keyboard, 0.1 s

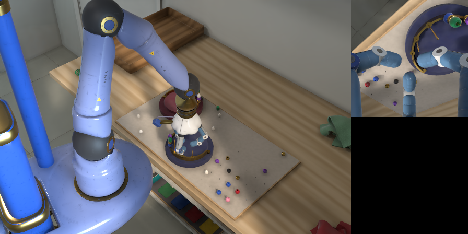R 23 1031 971, 0 100 2, 42 -1 91, 25, tips 0 -20 132, 17 10 132, -18 10 132. Base. Camera 1141, -1 68 73, 100 1 0

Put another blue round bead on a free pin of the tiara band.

> d15 f9 s17 e3 x1
